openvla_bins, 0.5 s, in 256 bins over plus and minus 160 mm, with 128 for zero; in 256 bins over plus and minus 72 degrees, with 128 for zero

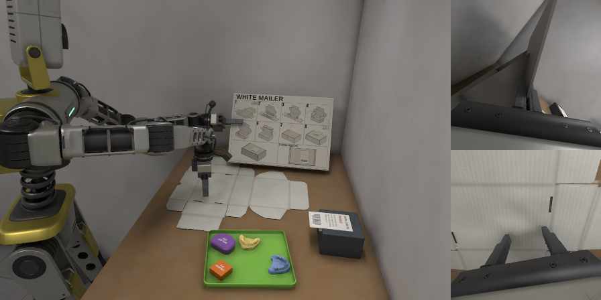R -72 139 1184, 2 91 41, 5 41 -91, 64. L 65 -121 1398, 98 4 -17, -16 -10 -98, 3. Base. Camera 641, -1 -91 -41

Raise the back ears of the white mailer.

117 138 139 128 128 129 149 128 128 128 128 128 128 1 128 128 128
